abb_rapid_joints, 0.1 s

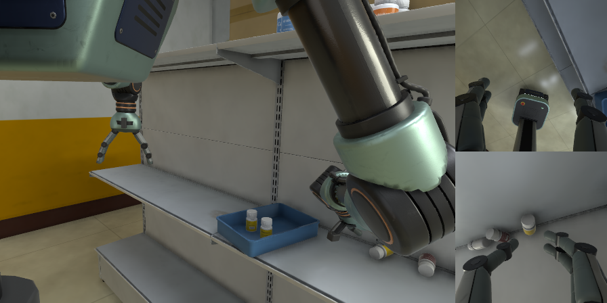R joints -7 31 86 -16 -54 -8, 476 -574 752, 45 -61 -65, 86 49 13, 40, tips 0 -29 145, 12 28 147, -12 28 146. L joints 76 -12 1 -6 -78 114, 676 115 888, -1 5 -100, 19 -98 -5, 126, tips 0 75 145, 12 -74 147, -12 -74 147. Torso joints 719. Camera -228 -219 1085, 98 1 -18, 2 -100 2
T_ROB_R: MoveAbsJ [-7.2,30.9,85.6,-16.1,-53.8,-8.4], vmax, fine, tool0;
T_ROB_R: g_MoveTo 39.9;
T_ROB_R: Set_thumb [0.0,-29.0,145.4];
T_ROB_R: Set_index [11.5,28.3,147.1];
T_ROB_R: Set_middle [-11.5,27.8,146.1];
T_ROB_L: MoveAbsJ [75.8,-12.1,1.4,-5.7,-78.5,113.7], vmax, fine, tool0;
T_ROB_L: g_MoveTo 126.1;
T_ROB_L: Set_thumb [0.0,75.1,145.4];
T_ROB_L: Set_index [11.5,-74.1,146.5];
T_ROB_L: Set_middle [-11.5,-74.1,146.5];
Set_torso [719.0];

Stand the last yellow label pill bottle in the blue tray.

T_ROB_R: MoveAbsJ [-6.5,30.3,83.3,-18.1,-52.1,-9.1], vmax, fine, tool0;
T_ROB_R: g_MoveTo 40.4;
T_ROB_R: Set_thumb [0.0,-29.8,145.3];
T_ROB_R: Set_index [11.5,28.3,147.0];
T_ROB_R: Set_middle [-11.5,27.9,146.0];
T_ROB_L: MoveAbsJ [76.0,-12.1,1.1,-5.7,-78.4,113.8], vmax, fine, tool0;
